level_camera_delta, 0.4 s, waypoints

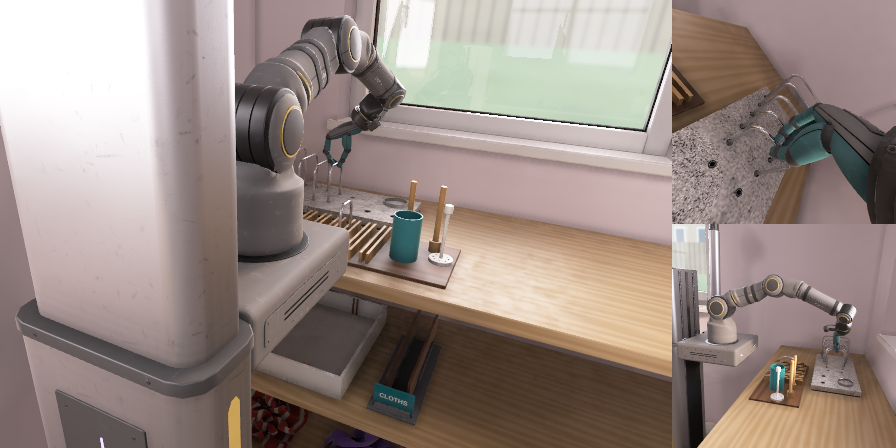R 19 271 1112, -2 100 8, -96 -4 29, 2, tips 14 32 104, 18 47 104, 3 46 102. Base. Camera 388, 2 37 93, 100 -6 0

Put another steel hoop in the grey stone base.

R500509501503495507498t500506498i499497498m500498499 B500500500
